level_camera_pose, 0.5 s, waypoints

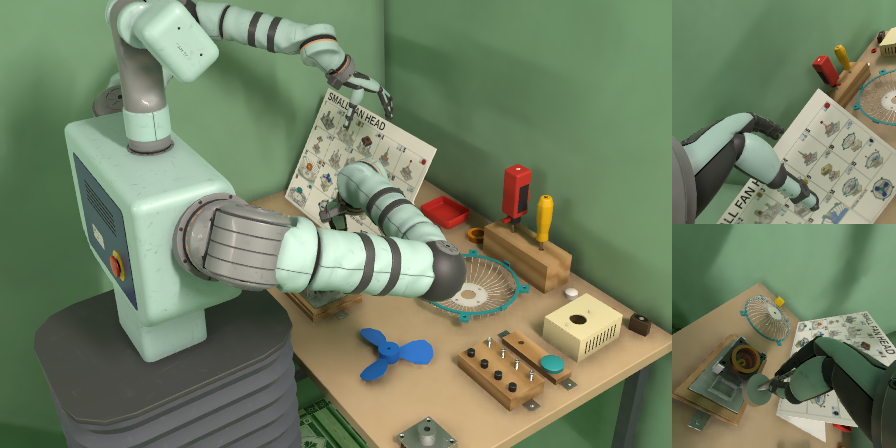R -36 858 1291, -1 100 -1, -38 0 92, 0, tips 13 31 104, 14 48 105, 5 38 53. L 35 694 1500, 0 100 0, -92 0 -39, 81, tips 13 10 103, 18 -89 104, 3 -90 105. Base. Camera 1006, -3 54 84, 100 5 0
R491714573499600499462500592000t500500500i500500500m500500500 L509674625500600500408500461081t500500500i500500500m500500500 B500500500

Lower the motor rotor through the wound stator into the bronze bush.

R477719580499600500462500592000t501510497i502489496
